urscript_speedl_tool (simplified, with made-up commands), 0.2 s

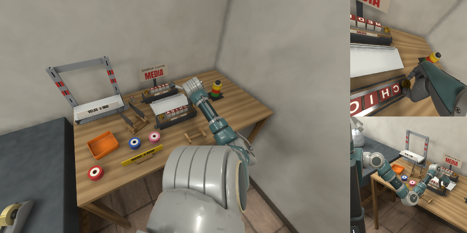R 92 567 623, -2 100 0, 33 1 94, 10, tips 14 29 124, 16 64 125, 7 45 63, -10 43 56, -22 42 51. Base. Head -72 47. Camera 1445, 0 73 68, 100 0 0

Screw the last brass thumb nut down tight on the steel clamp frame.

speedl(in_tool([-0.002, 0.000, -0.001, 0.00, 0.02, 0.02]), a=5)
rq_move(255)
set_thumb([0.002, -0.013, 0.002])
set_index([-0.002, 0.009, 0.004])
set_middle([0.000, 0.000, 0.000])
set_ring([0.000, 0.000, 0.000])
set_little([0.000, 0.000, 0.000])
set_base([0.000, 0.000, 0.00])
set_head([0.00, 0.00])
